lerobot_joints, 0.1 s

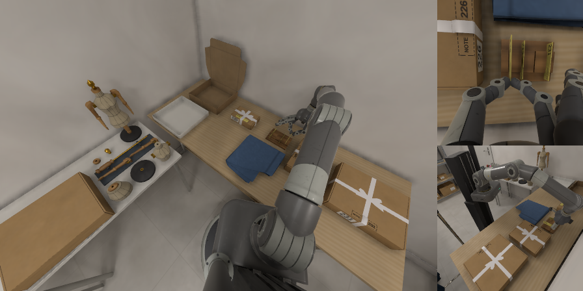R joints 16 68 -4 47 -18 95 -112, 717 -177 78, -19 19 -96, 47 88 8, 0, tips 0 -11 176, 30 113 166, 0 10 178, -30 113 166. Torso joints 740. Base. Camera 9 172 837, 54 12 -83, 22 -97 0
{"j1.pos": 16.4, "j2.pos": 67.9, "j3.pos": -3.6, "j4.pos": 47.1, "j5.pos": -18.3, "j6.pos": 94.9, "j7.pos": -112.3, "grip.pos": 0, "thumb_x.pos": 0.0, "thumb_y.pos": -10.8, "thumb_z.pos": 175.8, "index_x.pos": 30.3, "index_y.pos": 113.3, "index_z.pos": 166.5, "middle_x.pos": 0.0, "middle_y.pos": 9.6, "middle_z.pos": 177.8, "ring_x.pos": -30.3, "ring_y.pos": 112.8, "ring_z.pos": 166.1, "t1.pos": 740.4, "forward.pos": 0.0, "left.pos": 0.0, "turn_left.pos": 0.0}

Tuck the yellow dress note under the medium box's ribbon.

{"j1.pos": 16.3, "j2.pos": 66.5, "j3.pos": -3.8, "j4.pos": 46.8, "j5.pos": -19.3, "j6.pos": 97.5, "j7.pos": -113.1, "grip.pos": 0, "thumb_x.pos": 0.0, "thumb_y.pos": -5.8, "thumb_z.pos": 173.6, "index_x.pos": 30.3, "index_y.pos": 108.3, "index_z.pos": 170.1, "middle_x.pos": 0.0, "middle_y.pos": 1.5, "middle_z.pos": 174.6, "ring_x.pos": -30.3, "ring_y.pos": 104.7, "ring_z.pos": 171.0, "t1.pos": 740.3, "forward.pos": 0.0, "left.pos": 0.0, "turn_left.pos": 0.0}
